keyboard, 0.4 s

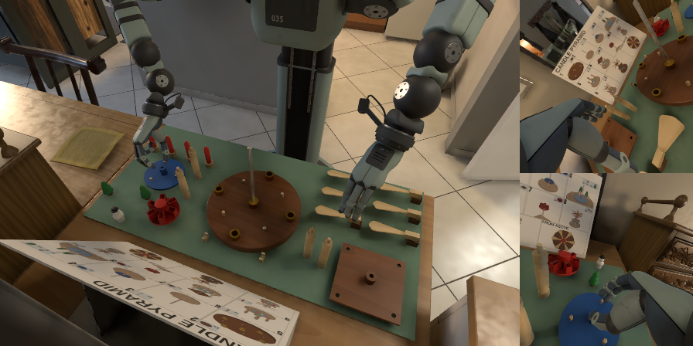R -279 582 560, 30 88 -37, -78 0 -63, 25, tips 13 21 104, 20 59 105, 5 58 105, -8 34 55. L 179 484 367, 1 100 0, 66 0 75, 81, tips 13 10 103, 18 -89 104, 3 -89 105, -11 -90 102. Base. Camera 646, -2 75 66, 100 2 0

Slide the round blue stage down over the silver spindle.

R> d1 s1 z5 middle 0 1 0
